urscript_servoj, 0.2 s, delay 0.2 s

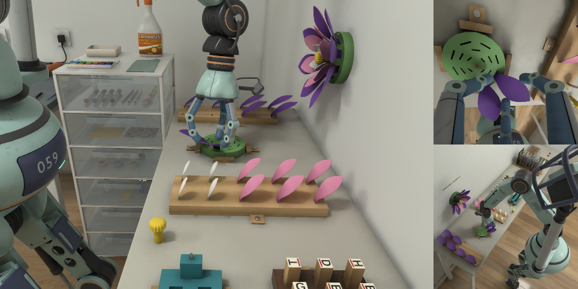R joints -21 34 113 -20 34 142, 397 123 58, -4 -18 -98, -23 -96 18, 54, tips 0 -34 147, 31 18 146, -30 18 147. Torso joints 290. Base. Camera 481 -534 365, -10 89 -44, 99 13 3
servoj([-0.3720, 0.5933, 1.9719, -0.3503, 0.6009, 2.4808])
rq_move(158)
set_thumb([0.000, -0.034, 0.147])
set_index([0.031, 0.018, 0.146])
set_middle([-0.030, 0.018, 0.147])
set_torso([0.290])
set_base([0.000, 0.000, 0.0000])

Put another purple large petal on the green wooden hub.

servoj([-0.3725, 0.5802, 1.9741, -0.3450, 0.6110, 2.4749])
rq_move(150)
set_thumb([0.000, -0.037, 0.146])
set_index([0.032, 0.019, 0.146])
set_middle([-0.032, 0.019, 0.146])
